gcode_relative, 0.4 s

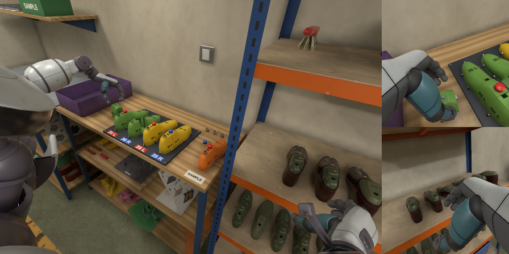R 689 -281 1082, 39 58 -72, 90 -38 19, 80, tips 21 8 153, 30 108 155, 6 108 154. L 475 790 969, 1 -39 -92, -94 -31 12, 66, tips 21 -15 153, 30 -101 155, 6 -101 154. Base. Camera 268 -335 1514, 47 68 -57, 84 -54 4

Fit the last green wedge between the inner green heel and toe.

T1 G91 G1 X0.0 Y0.0 Z0.0 A0.0 B0.0 C0.0 S79.6
T2 G91 G1 X0.0 Y0.4 Z-25.9 A0.0 B0.0 C0.0 S66.9
